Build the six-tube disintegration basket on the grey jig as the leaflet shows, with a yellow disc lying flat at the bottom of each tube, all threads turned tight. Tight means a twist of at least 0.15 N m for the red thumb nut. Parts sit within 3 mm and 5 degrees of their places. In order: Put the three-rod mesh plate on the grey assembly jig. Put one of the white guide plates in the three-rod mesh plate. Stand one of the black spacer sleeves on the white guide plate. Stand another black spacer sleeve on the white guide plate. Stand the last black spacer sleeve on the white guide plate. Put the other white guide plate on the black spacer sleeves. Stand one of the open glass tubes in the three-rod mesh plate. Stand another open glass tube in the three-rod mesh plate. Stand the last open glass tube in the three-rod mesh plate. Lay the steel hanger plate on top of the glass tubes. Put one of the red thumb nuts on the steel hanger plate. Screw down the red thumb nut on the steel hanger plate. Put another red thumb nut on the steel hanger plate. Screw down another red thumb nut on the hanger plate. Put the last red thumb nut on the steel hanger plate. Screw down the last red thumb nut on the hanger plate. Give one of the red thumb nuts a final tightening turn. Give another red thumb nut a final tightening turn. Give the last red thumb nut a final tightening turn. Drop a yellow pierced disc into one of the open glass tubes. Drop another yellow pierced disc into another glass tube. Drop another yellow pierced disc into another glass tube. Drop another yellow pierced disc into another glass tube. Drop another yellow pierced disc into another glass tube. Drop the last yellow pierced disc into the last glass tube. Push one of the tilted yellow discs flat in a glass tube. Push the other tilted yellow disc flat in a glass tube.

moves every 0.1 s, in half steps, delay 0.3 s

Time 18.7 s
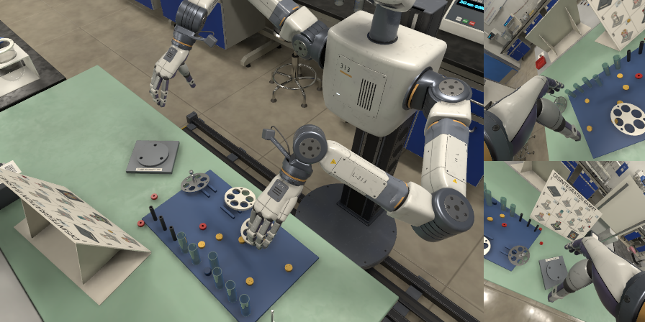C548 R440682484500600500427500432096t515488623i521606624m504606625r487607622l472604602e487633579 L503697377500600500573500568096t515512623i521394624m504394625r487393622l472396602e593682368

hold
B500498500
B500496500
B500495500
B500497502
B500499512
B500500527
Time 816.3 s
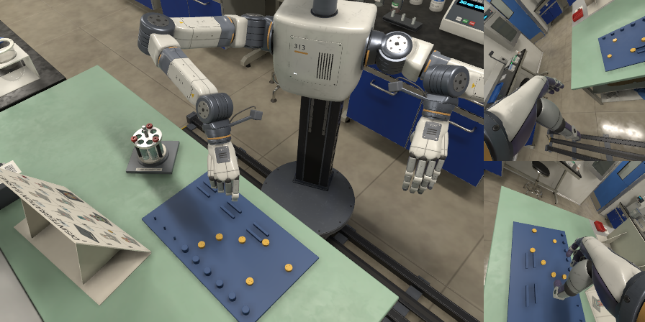C548 R482708410500600499515499401034t516512614i516578610m506544574r490540566l479539560e430645503 L591690407500600500538500593096t515512623i521395624m504393625r487394622l472395602e672677455

R550546444t500504499i500496500m500499500r500501500l500501500
R550548446496498500500m500500501r500500501
R552550446498498500500m500500501l500500501
R552550446496496500500i500499500
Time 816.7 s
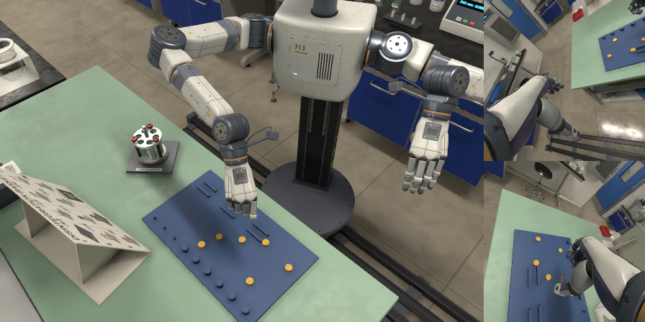C548 R492717399501600498518498402019t516523606i517571607m506544573r490540565l479539559e438648491 L591690407500600500538500593096t515512623i521395624m504393625r487394622l472395602e672677454

R550552446t501506498i501492497m500500498r500500498l500500498
R548554450496498500500t501501500i500500499m500501500r500500499l500499500e556538454
R546554450496498500500i500502501m500500501r499500500e558538458
R544554454t500498501m500500501r500500501
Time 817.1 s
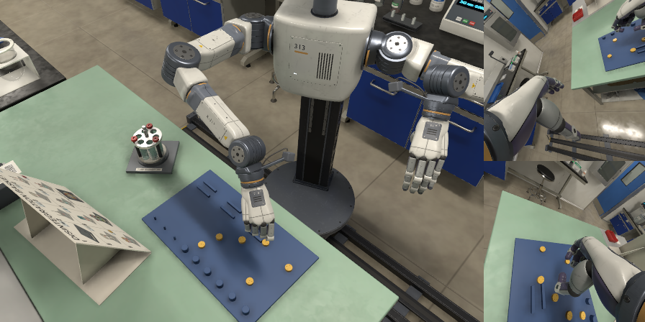C548 R502726389501600497519497402017t516524606i517569608m506543574r490540566l479540560e448655480 L591690407500600500538500593096t515512623i521395624m504393625r487394622l472395602e672677454

R539554459498498500500
R531550467498498500500
R523544473
R515536483498498500500
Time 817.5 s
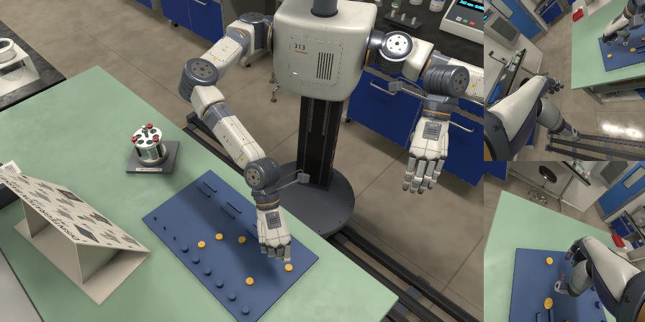C548 R511737379501600496521495402016t517525606i517569608m506544574r490540566l478539560e459664471 L591690407500600500538500593096t515512623i521395624m504393625r487394622l472395602e672677455

R510530490
R504518496
hold
R500502500
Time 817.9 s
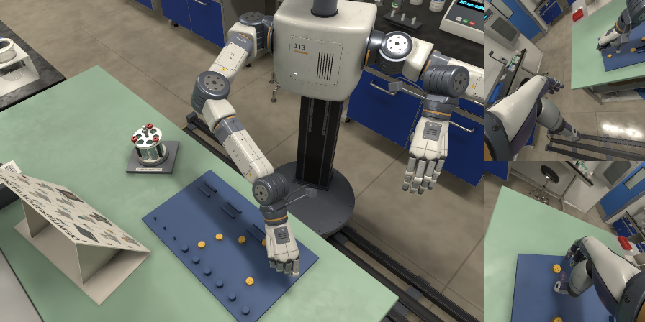C548 R515745375501600495522495403016t517525606i517569608m506544574r490540566l478539560e467672468 L591690407500600500538500593096t515512623i521395624m504393625r487394622l472395602e672677455

hold
R500500500
hold
hold
hold
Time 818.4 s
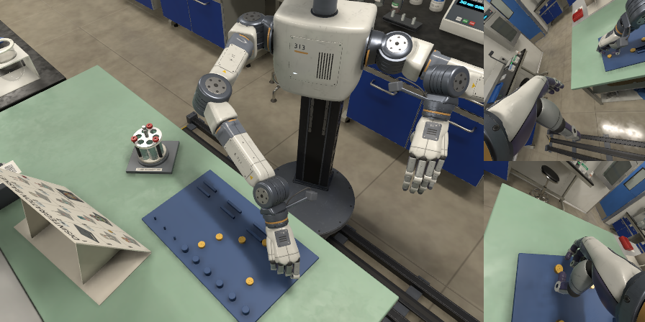C548 R515747374501600495522495403016t517525606i517569608m506544574r490540566l478539560e468674467 L591690407500600500538500593096t515512623i521395624m504393625r487394622l472395602e672677455

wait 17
R500512500498500498500
R498524500
R498532500e504514500
R498526500
R500516500
hold
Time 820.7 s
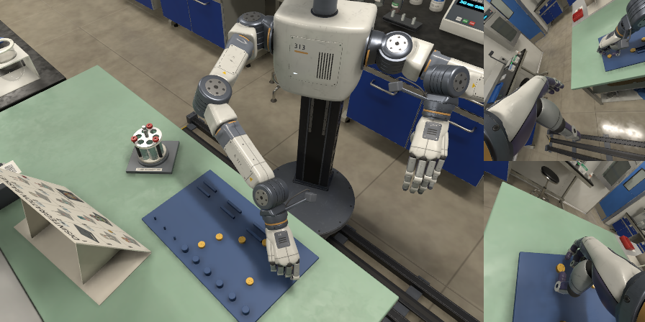C548 R515751374502600494522493403016t517525606i517569608m506544574r490540566l478539560e468676467 L591690407500600500538500593096t515512623i521395624m504393625r487394622l472395602e672677455

hold
hold
hold
hold
Rt500509500i500495500
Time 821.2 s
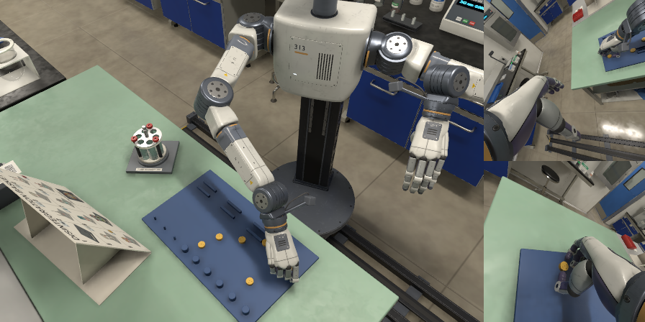C548 R515753374502600494522493403016t517525606i517569608m506544574r490540566l478539560e469677467 L591690407500600500538500593096t515512623i521395624m504393625r487394622l472395602e671678454

Rt500510500
Ri501495500
Rt501499500i501494500
Rt500494500i500498499
Rt500498498i500496497m500500498r500500498l501501499
R500500500t500504497i500496497m500500497r500500497l501500497
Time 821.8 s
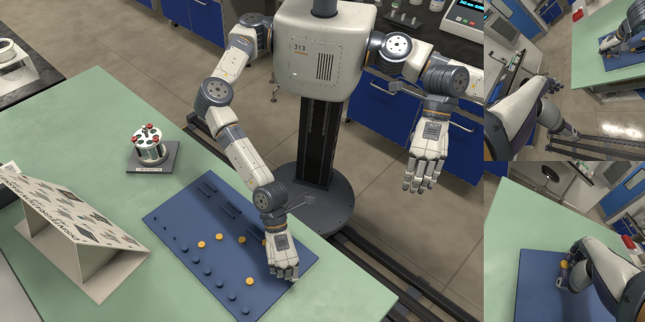C548 R515753374502600494522493403006t517533607i518565609m506543574r490540566l478539560e469676467 L591690407500600500538500593096t515512623i521395624m504393625r487394622l472395602e671678454

Rt501507497i501493497m500500497l501500497
Ri501494498m500500497r500500497l501500497
Ri501493498m500500497r500500497
Rt500505498m500500497r500500497l500500498
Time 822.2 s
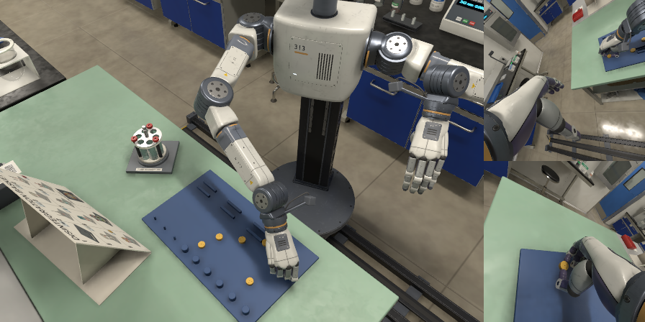C548 R515753374502600494522493403007t517531605i518561607m506544572r490540564l479539558e469676467 L591690407500600500538500593096t515512623i521395624m504393625r487394622l472395602e671678454

Ri501492497m500500497r500500497l500500498
Rm500500497l500500498
Rm500500497r500501497l500501498
hold
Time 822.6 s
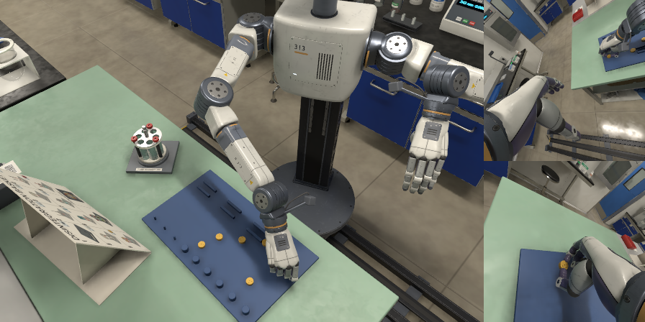C548 R515752374502600494522493403006t518531606i518561608m506544568r490540561l479539555e469676467 L591690407500600500538500593096t515512623i521395624m504393625r487394622l472395602e671678454

Rm500501498l500501498
R498492502m500501498r499501499l500501499
R492476506
R477460521
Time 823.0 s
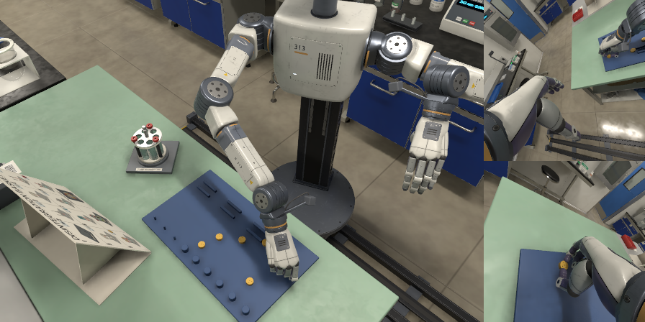C548 R515752374502600494522493403006t518531606i518561608m506544565r491541558l479540553e469676467 L591690407500600500538500593096t515512623i521395624m504393625r487394622l472395602e671678454

R454452546r500502499l500501499
R428450567e410440547
R411452583e396440566
R403454592e395448578
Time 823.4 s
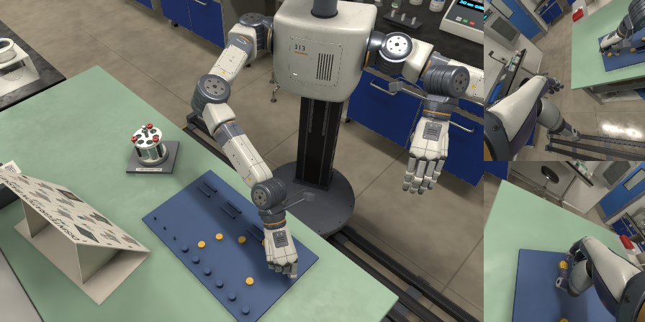C548 R512747377501600493522493403006t518531606i518561608m506545563r490541557l478541552e461671470 L591690407500600500538500593096t515512623i521395624m504393625r487394622l472395602e672678454

R401456596e397458590
R401456594e406458600
R401460594e416466603
R399462596e422474611
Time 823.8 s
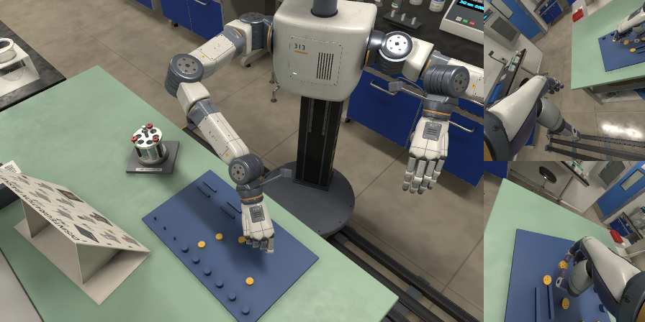C548 R498739390501600493522493403006t518531606i518561608m506545563r490543556l478542551e446663480 L591690407500600500538500593096t515512623i521395624m504393625r487394622l472395602e672677455

R399462596e428478621
R399464596e439482624
R399464596e447490630
R401466594e457500630
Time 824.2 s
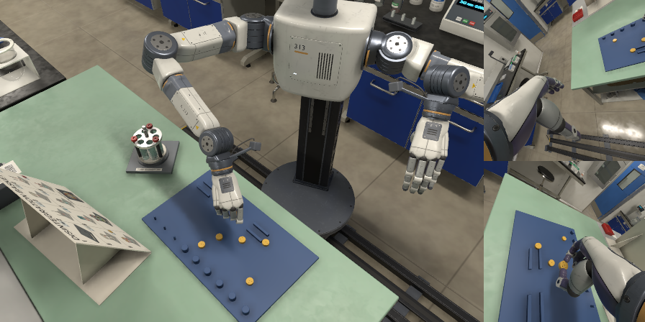C548 R479731408501600493522493403006t518531606i518561608m506545563r490543556l478542551e429656500 L591690407500600500538500593096t515512623i521395624m504393625r487394622l472395602e672677455

R397466596e465510635
R399468596502500500500e475520635
R399468596e485530633
R397468596e493540630
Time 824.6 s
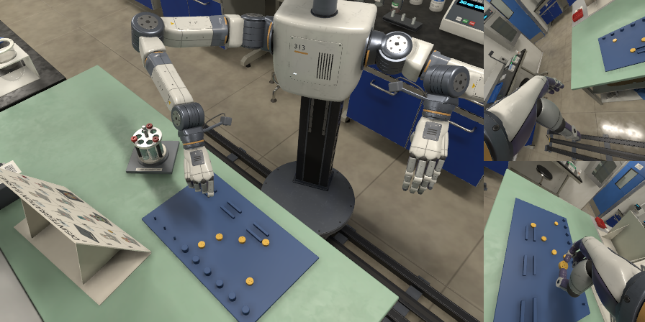C548 R459724427502600493522493403006t518531606i518561608m506545563r490543556l478542551e418654525 L591690407500600500538500593096t515512623i521395624m504393625r487394622l472395602e672677455

R397470596e502544620
R397472596
R397474596
R397476596i502492496
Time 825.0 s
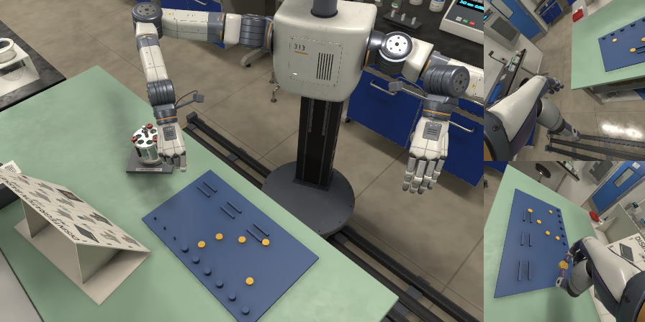C548 R440717445502600493522493403006t518531606i518561608m506545563r490543556l478542551e414659551 L591690407500600500538500593096t515512623i521395624m504393625r487394622l472395602e672677455

R397478596
R405484590
R417494577
R440514554
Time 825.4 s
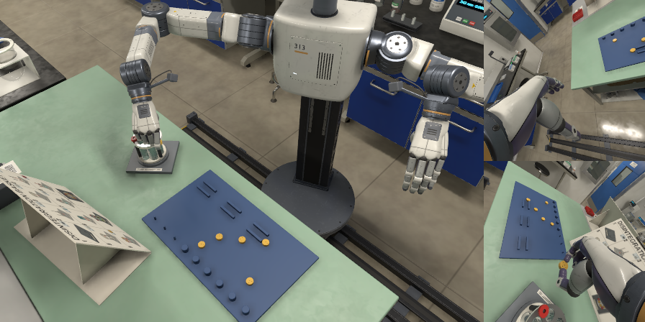C548 R420712464502600493522493403006t518531606i518561608m506545563r490543556l478542551e417669571 L591690407500600500538500593096t515512623i521395624m504393625r487394622l472395602e672677455

R467546529e509516514
R488564508e504514506
R496566502
R500548500
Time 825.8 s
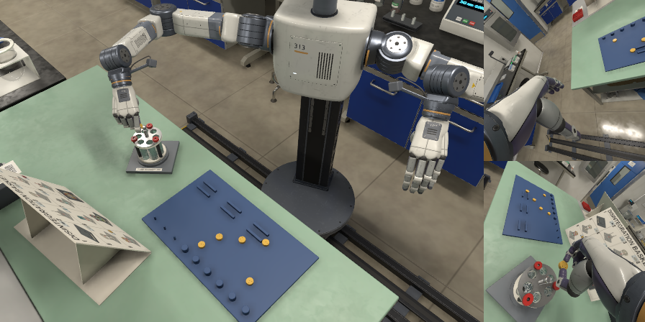C548 R404711479502600493522493403006t518531606i519561608m506545563r490543556l478542551e421675581 L591690407500600500538500593096t515512623i521395624m504393625r487394622l472395602e672677455

R500526500
hold
R500500500
hold
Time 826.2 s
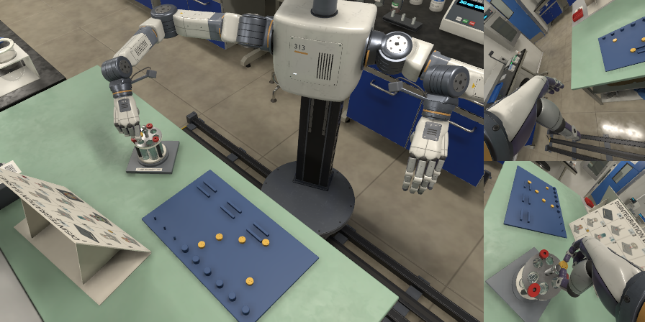C548 R403722480502600494522493403006t518531606i519561608m506545563r490543556l478542551e421677582 L591690407500600500538500593096t515512623i521395624m504393625r487394622l472395602e672677455

hold
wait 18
Rt500504498i501491495
hold
hold
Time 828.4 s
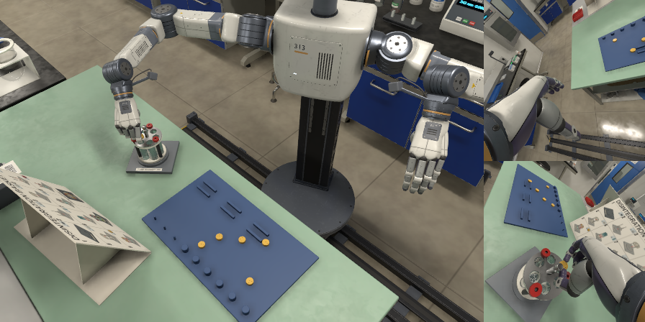C548 R403723480502600494522493403006t518531606i519561608m506545563r490543556l478542551e421677582 L591690407500600500538500593096t515512623i521395624m504393625r487394622l472395602e672677455

hold
hold
hold
hold
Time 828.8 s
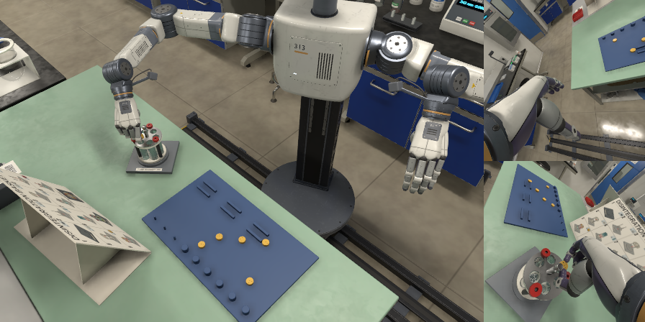C548 R403723480502600494522493403006t518531607i518561608m506545563r490543556l478542551e421677582 L591690407500600500538500593096t515512623i521395624m504393625r487394622l472395602e672677455

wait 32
Rt499504498i502491495
hold
hold
hold
hold
hold
hold
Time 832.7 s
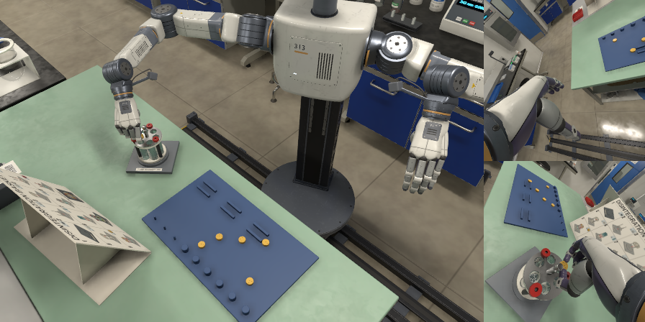C548 R403723480502600494522493403006t517531607i519561608m506545563r490543556l478542551e421677582 L591690407500600500538500593096t515512623i521395624m504393625r487394622l472395602e672677455

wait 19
R498502498
R496502498
R494504498
R494504498
R496506498
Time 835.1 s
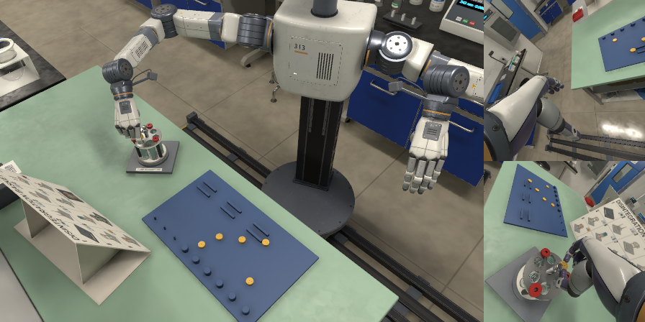C548 R402723480502600494522493403006t517531607i519561608m506545563r490543556l478542551e421676582 L591690407500600500538500593096t515512623i521395624m504393625r487394622l472395602e672677455

R498506498
R500508500
R500510500
R500510500t501504498i501492495
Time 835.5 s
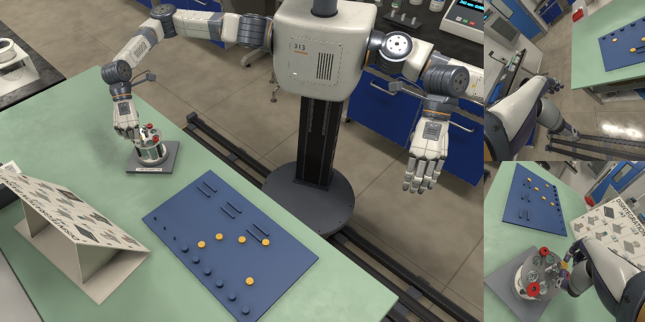C548 R401724479502600494522493403006t517531607i519561608m506545563r490543556l478542551e421676582 L591690407500600500538500593096t515512623i521395624m504393625r487394622l472395602e672677455

R500508500
R500508500
R500510500
R500510500
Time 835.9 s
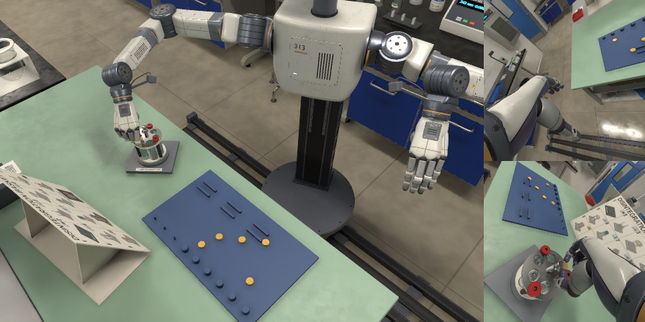C548 R401726479502600494522493403006t517531607i518561608m506545563r490543556l478542551e421676581 L591690407500600500538500593096t515512623i521395624m504393625r487394622l472395602e672677455

R500508500
R500508500
R500508500
hold
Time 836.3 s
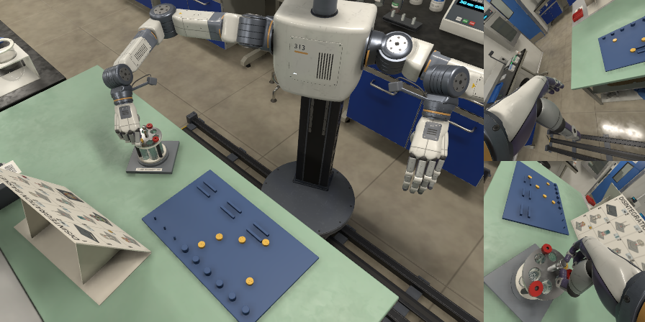C548 R401728479502600494522493403007t517531607i518561608m506545563r490543556l478542551e421676581 L591690407500600500538500593096t515512623i521395624m504393625r487394622l472395602e672677455

R500500500
R500500500500500500500
hold
hold
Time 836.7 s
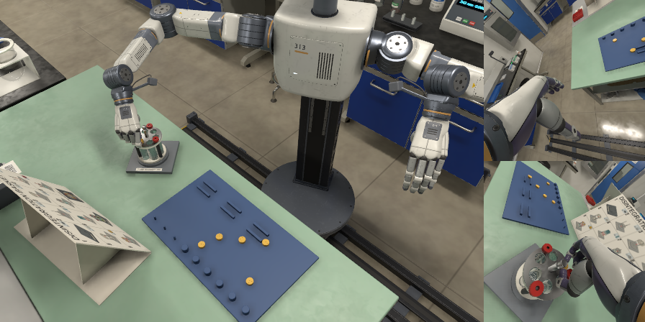C548 R401728479501600494522493403007t517531607i518561608m506545563r490543556l478542551e421676581 L591690407500600500538500593096t515512623i521395624m504393625r487394622l472395602e672677455

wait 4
Ri501494496
Rt500501500i500497499
Rt500499500i500501500
Rt500496501i500503500
Rt500495501i500505500
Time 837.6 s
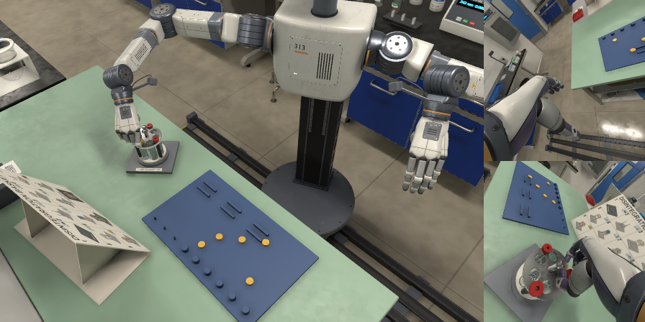C548 R401728479501600494522493403007t517531607i518561607m506545563r490543556l478542551e421676581 L591690407500600500538500593096t515512623i521395624m504393625r487394622l472395602e672677455

hold
Rt500497500
Rt500497500
hold
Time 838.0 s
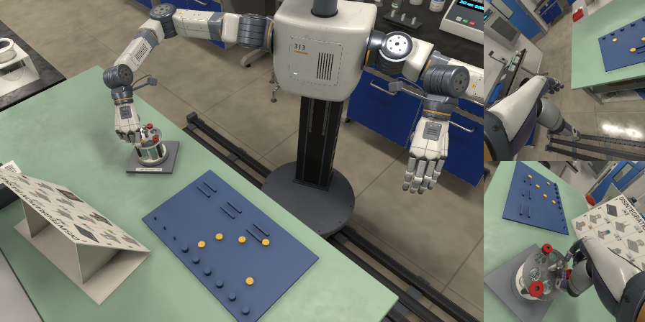C548 R402728479501600493522493403011t517528607i518564608m506545563r490543556l478542551e421676581 L591690407500600500538500593096t515512623i521395624m504393625r487394622l472395602e672677455

Rt499498500
hold
hold
hold
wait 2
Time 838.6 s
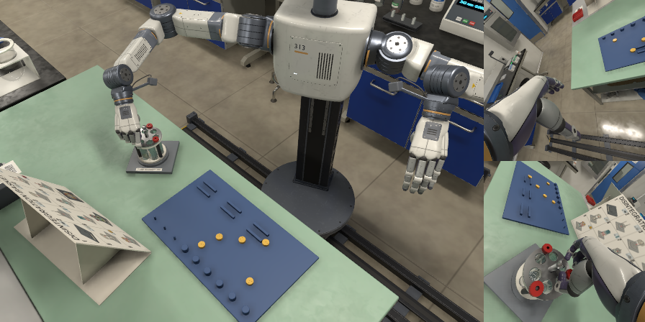C548 R401728479501600493522493403015t517525607i518566608m506545563r490543556l478542551e421676581 L591690407500600500538500593096t515512623i521395624m504393625r487394622l472395602e672677455

Rt500500501
hold
hold
Rt501500500
hold
Rt501501500
hold
hold
hold
hold
hold
hold
hold
hold
Rt499500500
hold
hold
hold
Rt500499500
hold
hold
hold
hold
hold
Rt501500501
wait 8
Rt501500500
hold
hold
hold
hold
hold
Rt499500500
hold
R500488500t499498500i499502500m500499505r500498504l500498504
R500462500t500497500m500498507r500499503l500499503
R500438500t500499500i499502500m500499507r500498507l501498506
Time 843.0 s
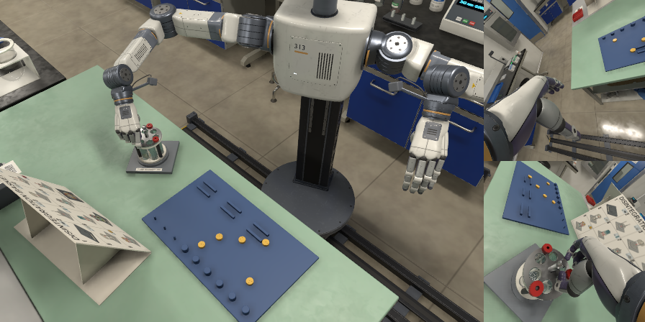C548 R401728479501600494522493403014t517526607i518566608m506545563r490543556l478542551e421676581 L591690407500600500538500593096t515512623i521395624m504393625r487394622l472395602e672677455

R500424500m500500506r500500504l501500503
R514436487500502502500r500500504l500500503
R535458465500504502500m500501503r500500502l500500502
R562488438500506504500r500500502
